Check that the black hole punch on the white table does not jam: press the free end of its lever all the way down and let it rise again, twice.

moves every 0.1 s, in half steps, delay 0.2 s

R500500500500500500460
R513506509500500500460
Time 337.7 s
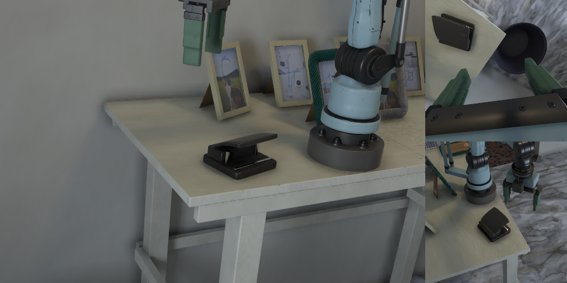C522 R501564493500600500468500405094

R533516524500500500460
R556532540
R572544553
R580556558500500500460
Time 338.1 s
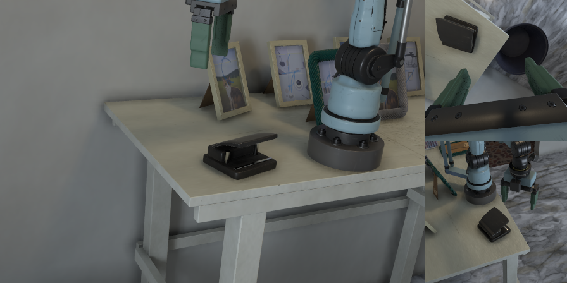C522 R505566496500600500468500405089

R579562557501500498460
R573572554501500498460
R567578549501500498462
R552574538
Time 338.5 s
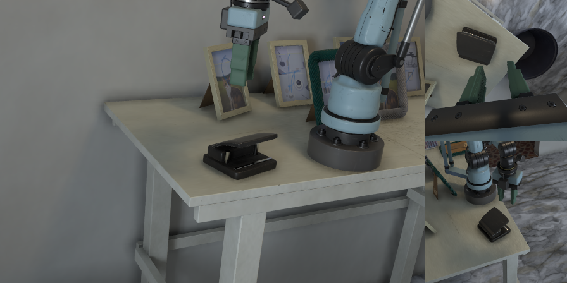C522 R521578508500600500468500405031

R536562526
R519540515
R508518506
hold
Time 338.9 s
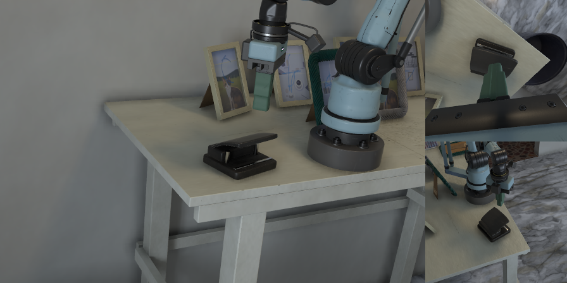C522 R531593515500600500468500405000

hold
R498502499
R496522498
R495544497
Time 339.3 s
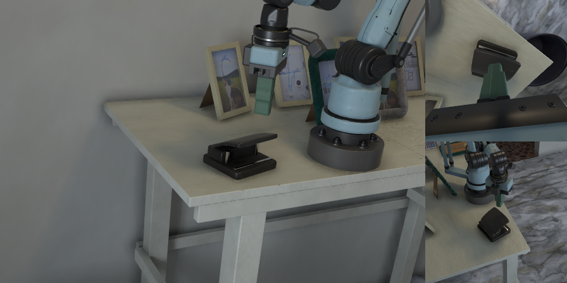C522 R531594516500600500468500405000

R496556498
R499554497
R502546496
R504540493
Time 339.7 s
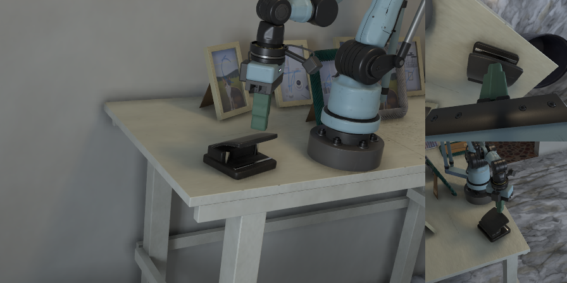C522 R531603515500600500467500405000

R503534495
R501530498
R498524499
R497520501
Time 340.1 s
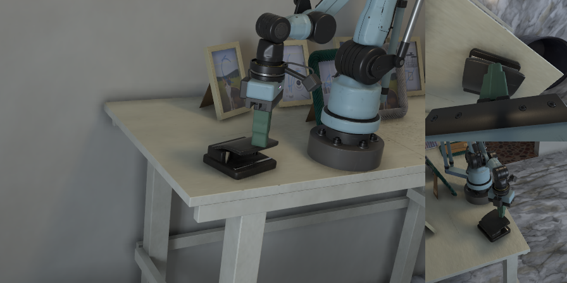C522 R532610514501600500468500405000

R496518503
hold
R496518503
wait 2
R495502506
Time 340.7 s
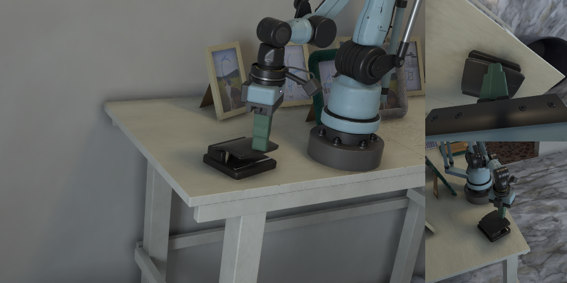C522 R532611513501600500468500405000

R492484507
R491470509
R491464509
R495468506
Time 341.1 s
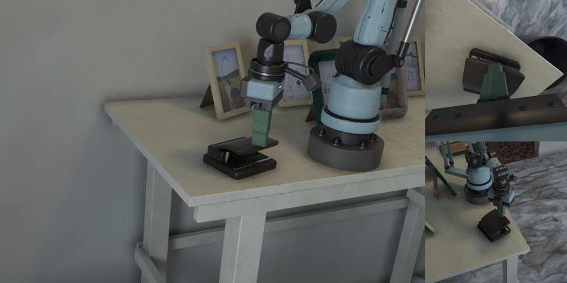C522 R531608514501600500468500405000

R499478502
R500500500
R500520500
R502532496
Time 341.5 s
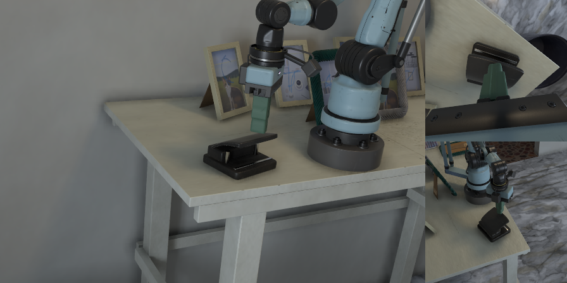C522 R531603515500600500468500405000

R505534496
R505532496
R502530496
R500524500
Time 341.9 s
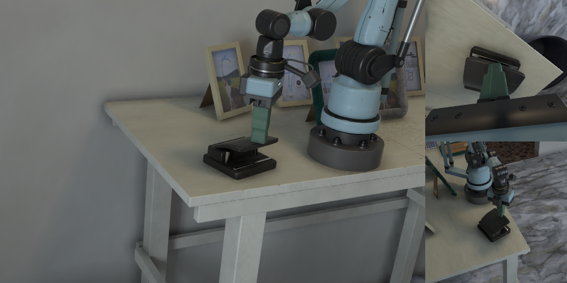C522 R531608514501600500468500405000

R497518501
R497516501
R497516501
R497516501
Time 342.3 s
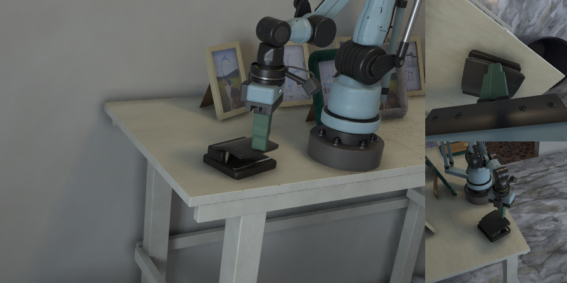C522 R532611514501600500468500405000

hold
hold
R495500504
R495484506499500502540
R491470509499500502540
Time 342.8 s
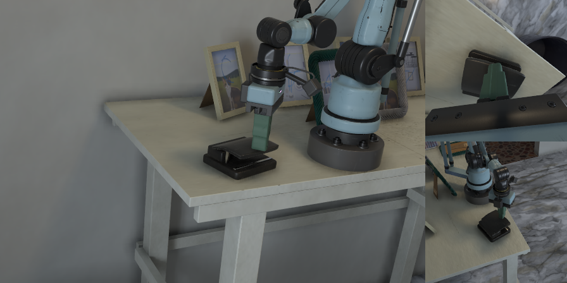C522 R532611514500600500468500405000

R492460507500500500540
R495442504500500500540
R498424504500500500540
R499406502500500500540
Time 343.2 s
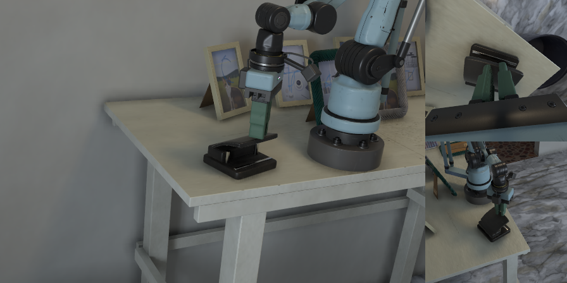C522 R530604515500600500468500405020

R500400500500500500540
R502406501500500500538
R502422501
R502454501
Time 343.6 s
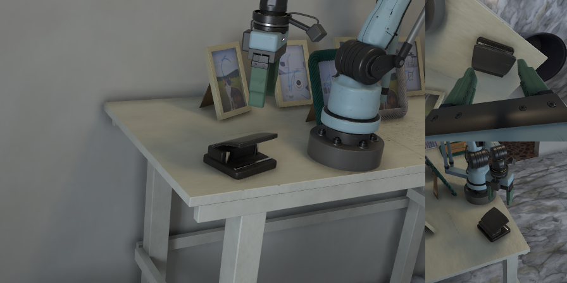C522 R530585515500600500467500405078

hold
hold
R500500500
hold
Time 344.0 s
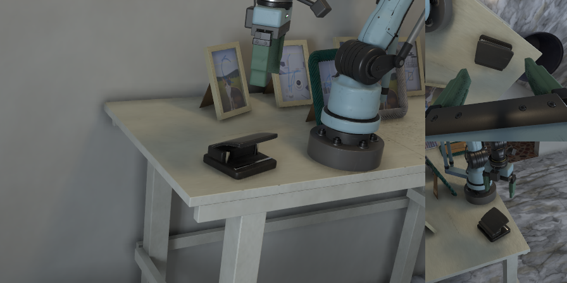C522 R530577515500600500467500405094

hold
hold
hold
hold
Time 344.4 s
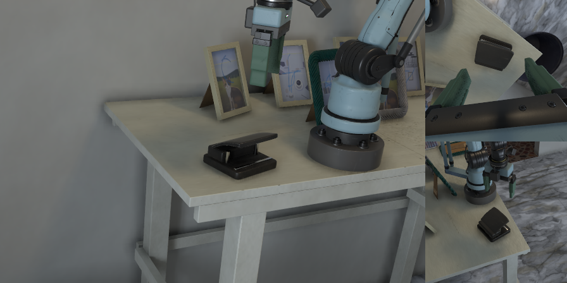C522 R530577515500600500468500405094

hold
hold
hold
hold
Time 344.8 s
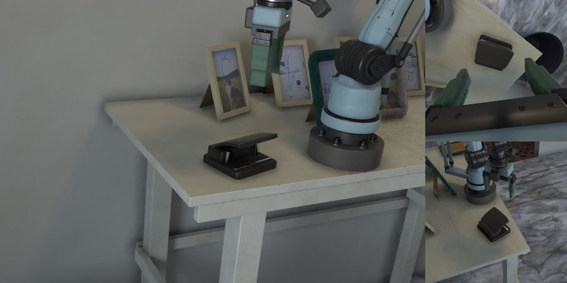C522 R530577515500600500468500405094

done
